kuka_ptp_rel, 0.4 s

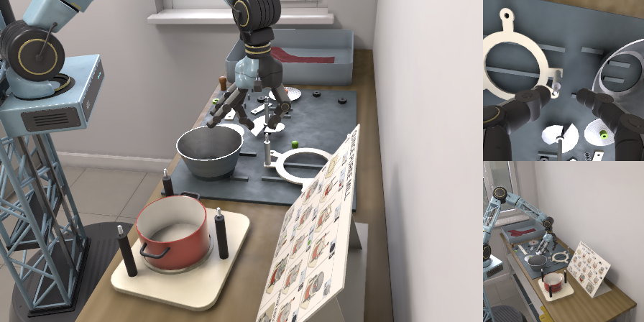R joints -27 46 -64 112 50 56 132, 625 -201 168, -1 -1 -100, -97 23 0, 32, tips 0 -28 175, 30 123 159, 0 27 178, -30 125 157. Torso joints 485. Base. Camera 494 -1171 711, 6 83 -56, 99 -12 -7

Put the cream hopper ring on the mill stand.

PTP_REL {A1 -0.30, A2 1.12, A3 1.14, A4 -0.68, A5 1.01, A6 -0.41, A7 1.34}
GRIP(32.1)
